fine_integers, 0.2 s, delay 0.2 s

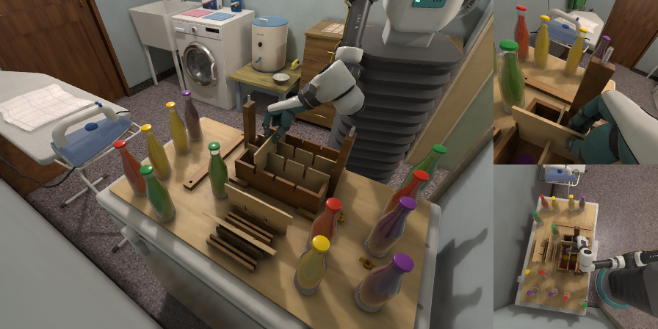R 492 -373 989, 30 -15 -94, -30 -95 5, 0, tips 15 39 123, 24 53 125, 6 53 124, -10 43 56, -22 42 51. Base. Camera 1038 -277 1425, -68 -22 -70, -28 96 -3
49196,-37302,98898,29633,-4460,4968,0,1539,3946,12314,2361,5262,12499,592,5270,12423,-979,4277,5556,-2181,4209,5089,0,0,0

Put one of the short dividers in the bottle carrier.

49085,-37275,97596,29632,-4345,5229,0,2135,7654,10116,1779,2961,11201,415,3391,11329,-995,4259,5572,-2115,4129,5161,4,-14,0
